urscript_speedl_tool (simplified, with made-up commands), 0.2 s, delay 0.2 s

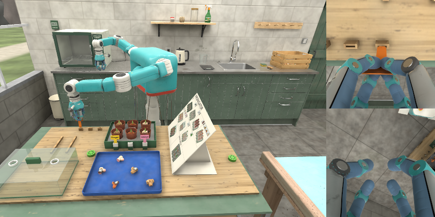R -551 447 1687, 0 100 0, -13 1 -99, 30, tips 0 -22 123, 22 0 124, 0 22 123, -22 0 123. L -513 592 1028, 0 100 0, -66 0 -75, 2, tips 0 9 122, 8 0 123, 0 -7 124, -7 0 123. Base. Camera 692, 1 45 90, 100 -2 0

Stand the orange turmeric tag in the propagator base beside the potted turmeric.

right: speedl(in_tool([0.000, 0.000, 0.000, 0.00, 0.00, 0.00]), a=5)
right: rq_move(195)
right: set_thumb([0.000, 0.000, 0.000])
right: set_index([0.000, 0.000, 0.000])
right: set_middle([0.000, 0.000, 0.000])
right: set_ring([0.000, 0.000, 0.000])
left: speedl(in_tool([0.239, -0.057, -0.079, 0.00, 0.00, 0.00]), a=5)
left: rq_move(255)
left: set_thumb([0.000, 0.000, 0.000])
left: set_index([0.000, 0.000, 0.000])
left: set_middle([0.000, 0.000, 0.000])
left: set_ring([0.000, 0.000, 0.000])
set_base([0.000, 0.000, 0.00])
